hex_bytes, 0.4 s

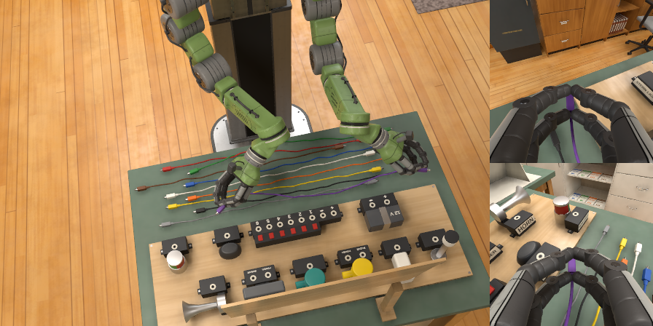R -169 1393 662, -60 59 -54, -66 1 75, 0, tips 18 -2 146, 18 6 147, -18 8 147, -18 -7 147. L 400 1397 761, 77 59 -22, -27 -1 -96, 0, tips 18 5 146, 18 -7 146, -18 -8 146, -18 7 146. Base. Camera 1496, -7 87 49, 100 8 0

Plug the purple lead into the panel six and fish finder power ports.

AE981D7C073F6BAA82FFF8008008008008008008008008008008008008FA9925238B56BC59DFFF800800800800800800800800800800800800800800800
